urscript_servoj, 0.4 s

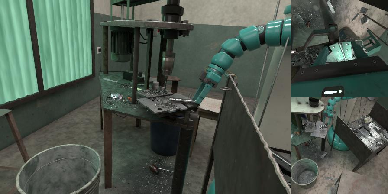R joints 123 -8 17 27 57 -23 -39, 13 -405 642, 27 -38 -89, 96 19 21, 73. Torso joints 762. Camera 757 -403 898, -90 -28 -35, -32 95 7
servoj([2.1492, -0.1381, 0.2975, 0.4683, 0.9899, -0.3946, -0.6836])
rq_move(86)
set_torso([0.762])

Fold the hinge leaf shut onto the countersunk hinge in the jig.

servoj([2.1476, -0.1397, 0.2988, 0.4692, 0.9877, -0.3913, -0.6831])
rq_move(118)
